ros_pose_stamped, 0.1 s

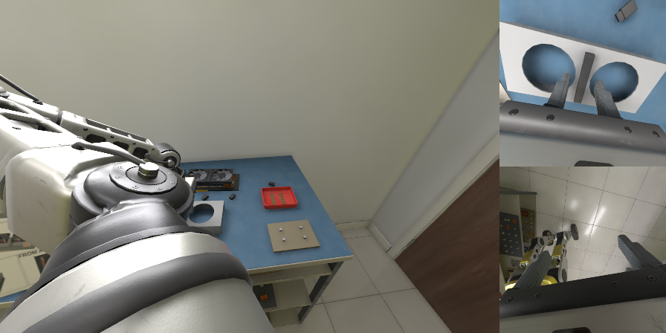R 280 -356 1143, 0 0 -100, 0 -100 0, 110. L 102 509 916, 0 0 -100, 86 -51 0, 40. Base. Head 57 36. Camera 87 74 1360, 44 68 -58, 84 -54 0
right_pose: {position: {x: 0.2798, y: -0.3560, z: 1.1427}, orientation: {x: -1.000, y: 0.000, z: 0.000, w: 0.000}}
right_gripper: {position: 0.1100}
left_pose: {position: {x: 0.1022, y: 0.5094, z: 0.9162}, orientation: {x: 0.868, y: 0.496, z: 0.001, w: 0.001}}
left_gripper: {position: 0.0400}
base: {forward: 0.0000, left: 0.0000, turn_left: 0.000}
head: {pan: 1.000, tilt: 0.620}

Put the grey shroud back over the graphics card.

right_pose: {position: {x: 0.2798, y: -0.3559, z: 1.1427}, orientation: {x: -1.000, y: 0.000, z: 0.000, w: 0.000}}
left_pose: {position: {x: 0.1019, y: 0.5098, z: 0.9076}, orientation: {x: 0.870, y: 0.492, z: 0.001, w: 0.001}}
base: {forward: -0.0001, left: 0.0000, turn_left: 0.000}
head: {pan: 0.997, tilt: 0.620}
